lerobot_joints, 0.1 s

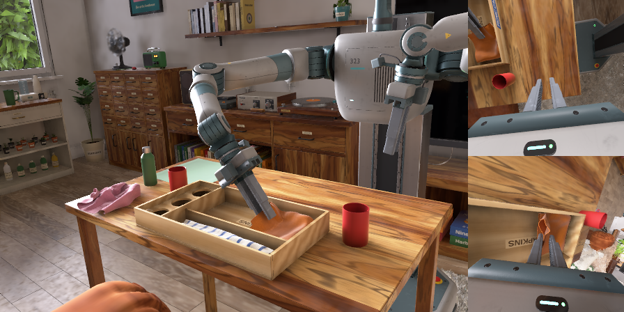R joints 88 29 -106 80 -57 47 -146, 693 -36 38, 0 61 -79, 0 79 61, 16. L joints 115 50 -108 131 105 -70 -13, 451 180 182, 0 -18 -98, -100 0 0, 20. Torso joints 602. Base. Camera 1415 495 460, -73 -63 -28, -64 77 -6
{"right_j1.pos": 88.0, "right_j2.pos": 29.3, "right_j3.pos": -106.1, "right_j4.pos": 79.8, "right_j5.pos": -56.7, "right_j6.pos": 46.6, "right_j7.pos": -146.2, "right_grip.pos": 13, "left_j1.pos": 115.4, "left_j2.pos": 49.6, "left_j3.pos": -108.3, "left_j4.pos": 131.3, "left_j5.pos": 105.4, "left_j6.pos": -70.5, "left_j7.pos": -12.6, "left_grip.pos": 16, "t1.pos": 601.6, "forward.pos": 0.0, "left.pos": 0.0, "turn_left.pos": 0.0}

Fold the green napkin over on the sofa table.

{"right_j1.pos": 88.7, "right_j2.pos": 30.9, "right_j3.pos": -105.7, "right_j4.pos": 80.5, "right_j5.pos": -56.3, "right_j6.pos": 47.7, "right_j7.pos": -146.6, "right_grip.pos": 13, "left_j1.pos": 115.4, "left_j2.pos": 49.6, "left_j3.pos": -108.3, "left_j4.pos": 131.3, "left_j5.pos": 105.4, "left_j6.pos": -70.5, "left_j7.pos": -12.6, "left_grip.pos": 16, "t1.pos": 601.6, "forward.pos": 0.0, "left.pos": -0.2, "turn_left.pos": 0.0}
